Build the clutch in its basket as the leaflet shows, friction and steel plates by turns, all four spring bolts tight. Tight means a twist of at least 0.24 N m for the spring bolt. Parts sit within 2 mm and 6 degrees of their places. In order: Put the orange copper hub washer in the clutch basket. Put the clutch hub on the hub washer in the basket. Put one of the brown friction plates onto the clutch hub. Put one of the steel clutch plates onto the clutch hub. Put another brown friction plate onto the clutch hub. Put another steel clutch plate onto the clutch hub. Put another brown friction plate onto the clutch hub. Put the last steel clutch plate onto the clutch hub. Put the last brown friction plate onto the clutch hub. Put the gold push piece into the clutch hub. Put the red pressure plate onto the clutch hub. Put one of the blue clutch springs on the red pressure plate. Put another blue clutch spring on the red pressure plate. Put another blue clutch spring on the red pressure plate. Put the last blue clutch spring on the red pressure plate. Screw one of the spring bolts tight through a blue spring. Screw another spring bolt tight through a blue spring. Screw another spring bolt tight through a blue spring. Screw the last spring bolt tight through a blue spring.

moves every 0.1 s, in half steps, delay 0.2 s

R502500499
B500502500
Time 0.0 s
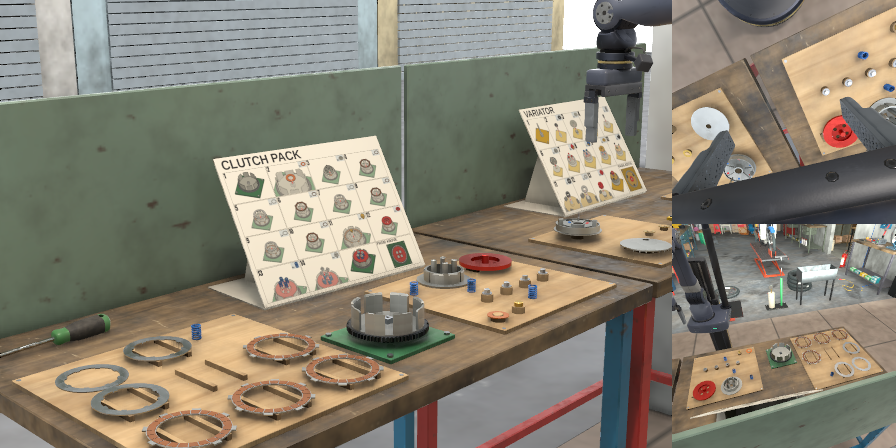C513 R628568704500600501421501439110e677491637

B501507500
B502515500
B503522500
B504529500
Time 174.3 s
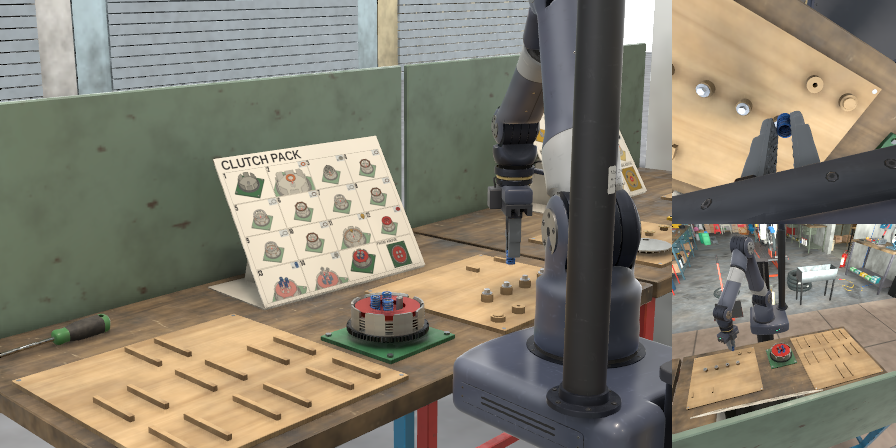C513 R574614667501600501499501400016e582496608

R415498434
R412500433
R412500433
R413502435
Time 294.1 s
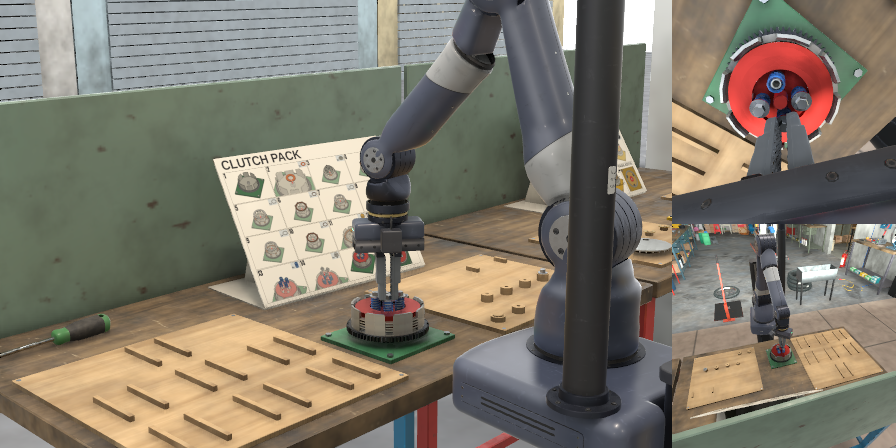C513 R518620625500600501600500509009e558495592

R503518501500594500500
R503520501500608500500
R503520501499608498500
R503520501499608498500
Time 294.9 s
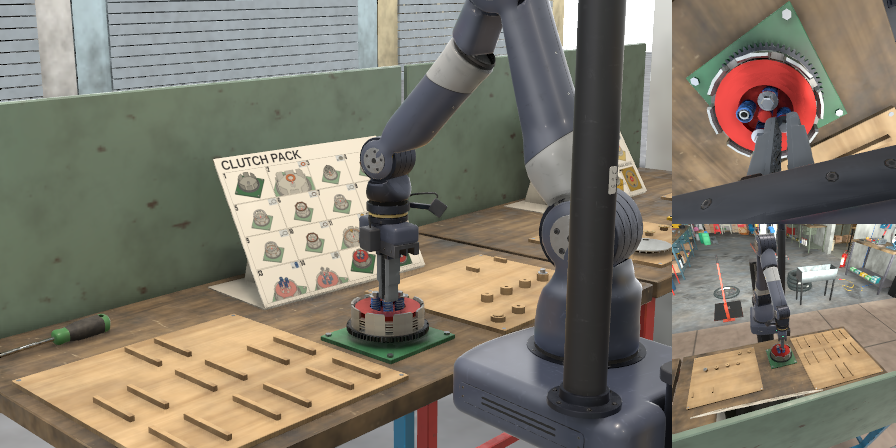C513 R518620625499600501530501405009e558495592

R501524502500610500500
R501526502499610498500
R501526504497610499500
R501526504498610501500
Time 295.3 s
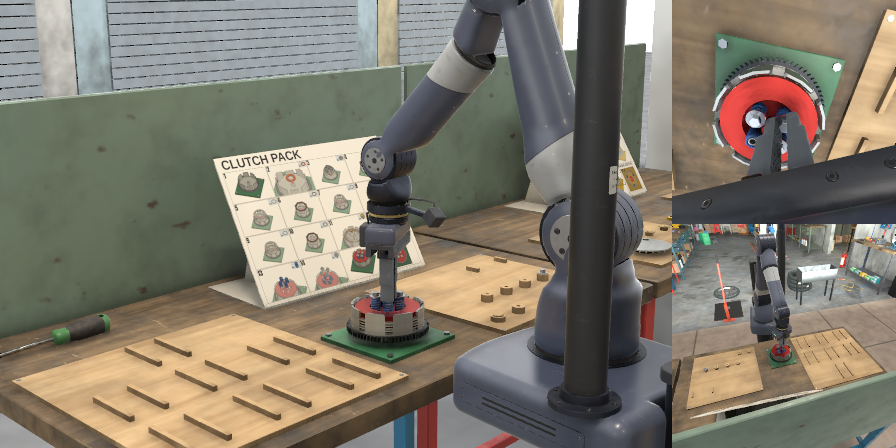C513 R518620625499600501461501408009e558495592

R503528503500610500500
R503528503500610500500
R503528503499610498500
R503530503499610498500
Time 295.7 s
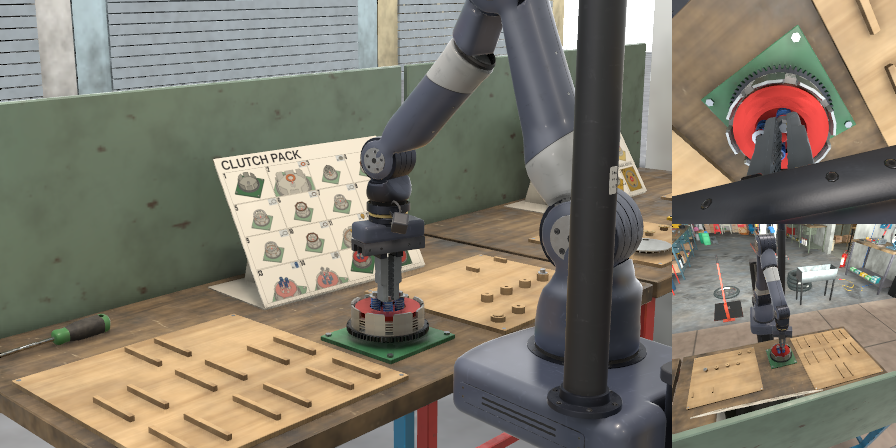C513 R518620625499600501403499475009e558495593

R503530503500608500500
R503530503500598500500
R503530503499582498500
R503530503499566498500
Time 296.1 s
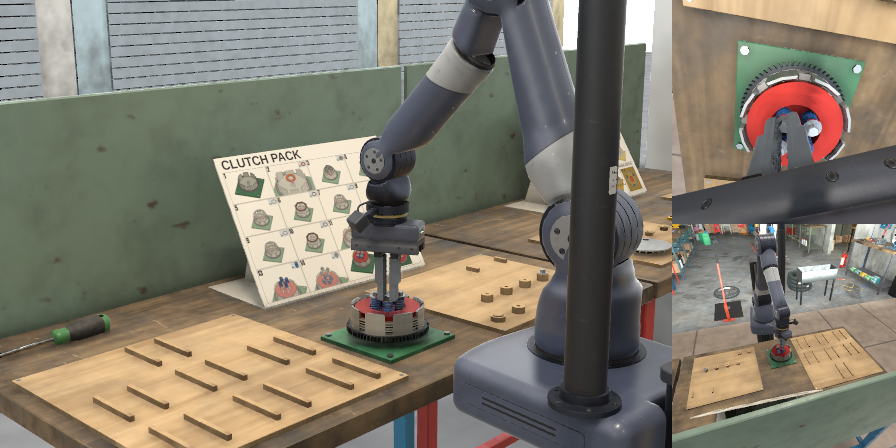C513 R517621625499600501409499543009e558495593

R503530503499554498500
R503528503500534500500
R503526503
hold
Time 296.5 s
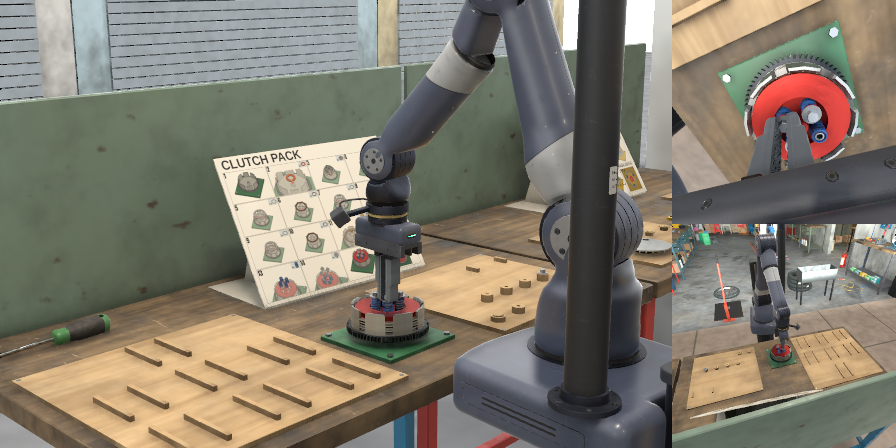C513 R517621625499600501440499580009e558495593

R503526503499506498500
hold
hold
R503512503
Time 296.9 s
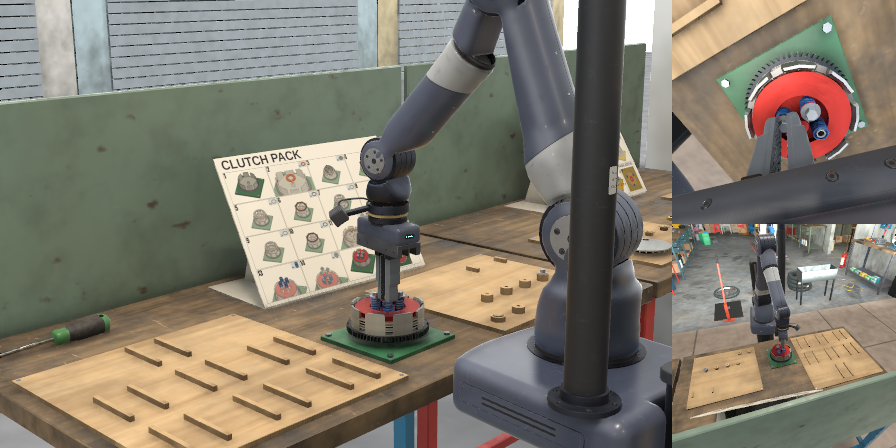C513 R517621625499600501444499583009e558495593

R503502503499504498510
R503500503500504500507
R503500501500502500500
hold
